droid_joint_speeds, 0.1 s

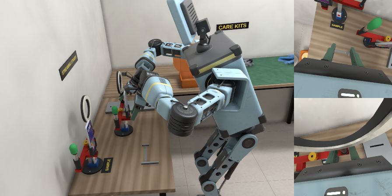R joints 119 36 -106 114 -137 72 -89, 582 -137 980, 71 0 -70, 0 -100 0, 33. L joints 120 55 -83 128 -104 89 -108, 474 226 1066, 45 0 -89, 0 -100 0, 46. Torso joints 439. Base. Camera 342 1261 1703, 5 -88 -47, -100 -1 -9

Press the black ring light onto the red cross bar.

[0.00, 0.00, 0.00, 0.00, 0.00, 0.00, 0.00, 0.67, 0.00, 0.00, 0.00, 0.00, 0.00, 0.00, 0.00, 0.58, 0.000, 0.000, 0.000, 0.00]
